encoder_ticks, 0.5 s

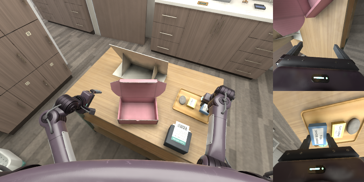R joints 10 4 23 83 14 -82 -4, 504 -436 872, 17 -11 -98, 54 84 0, 54. L joints -4 -9 31 110 -63 -64 89, 487 257 946, 56 -20 -80, -65 49 -58, 110. Torso joints 862. Base. Camera 128 1 1563, 58 2 -82, 3 -100 0
2165,2098,2305,2992,2205,1116,2002,54,1997,1940,2400,3302,1333,1319,3058,110,862,0,0,2048

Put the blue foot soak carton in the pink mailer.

2150,2126,2325,2995,1961,1115,2225,45,1997,1940,2400,3302,1334,1319,3057,110,862,0,0,2048
